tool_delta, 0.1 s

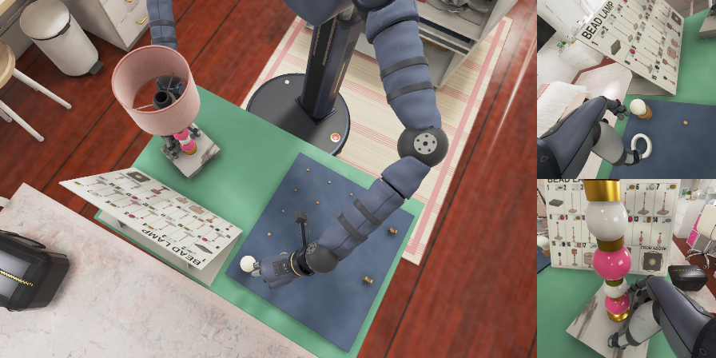R -264 1038 443, 45 81 -37, -64 0 -77, 58, tips 16 -3 125, 15 97 125, 6 43 75, -10 41 66, -22 39 59. L 19 964 53, 1 100 1, 97 -1 24, 65, tips 15 -7 125, 23 -86 126, 6 -87 125, -10 -40 66, -22 -39 60. Base. Camera 1081, 0 95 30, 100 0 0

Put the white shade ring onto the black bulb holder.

R491499509499499500485t490510500i498495501m500500500r500500500l500500500 L476510533502500498501t500501500i500500500m500500500r500500500l501500499 B500500500
